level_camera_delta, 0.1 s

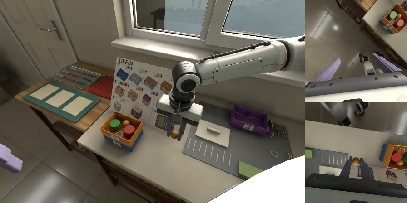R 82 449 283, 0 100 0, -90 0 43, 30. L -348 290 83, 0 100 0, 91 0 41, 128. Base. Head -24 44. Camera 585, 0 70 72, 100 0 0

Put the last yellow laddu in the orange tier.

R447490510500500501499 L500500500500500500500 B500500500 E501500
